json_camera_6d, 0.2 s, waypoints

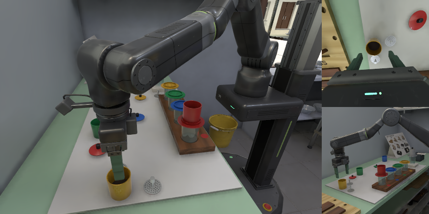R -96 122 410, 0 88 47, -18 -46 87, 78. Base. Camera 409, 1 -89 -46
{"arm": {"position": [-0.096, 0.122, 0.410], "rotation": [-0.984, 0.081, -0.159, -0.179, -0.460, 0.870], "gripper": 0.078}, "base": [0.000, 0.000, 0.000]}

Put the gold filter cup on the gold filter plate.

{"arm": {"position": [-0.103, 0.136, 0.411], "rotation": [-0.985, 0.072, -0.157, -0.173, -0.458, 0.872], "gripper": 0.078}, "base": [0.000, 0.000, 0.000]}
